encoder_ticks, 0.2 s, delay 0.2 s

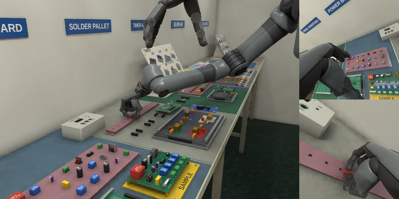R joints 31 27 -34 67 5 -66 71, 684 -285 14, 0 1 -100, 81 -58 0, 0, tips 18 33 107, 25 54 109, 6 44 70, -13 40 63. L joints 55 64 -37 132 57 -96 68, 534 139 363, 0 0 -100, -100 0 0, 96, tips 17 13 122, 29 -106 123, 6 -107 125, -18 -107 121. Torso joints 708. Base. Camera 582 706 401, 2 -96 -30, -100 -2 -1
2406,2352,1662,2811,2104,1293,2855,0,18,33,107,25,54,109,6,44,70,-13,40,63,2669,2772,1626,3545,2695,960,2821,96,17,13,122,29,-106,123,6,-107,125,-18,-107,121,708,0,0,2048

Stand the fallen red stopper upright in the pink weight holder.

2406,2352,1662,2810,2103,1294,2855,5,17,30,107,25,58,109,6,44,70,-13,41,62,2669,2772,1626,3545,2695,960,2821,96,17,13,122,29,-106,123,6,-107,125,-18,-107,121,708,0,0,2048
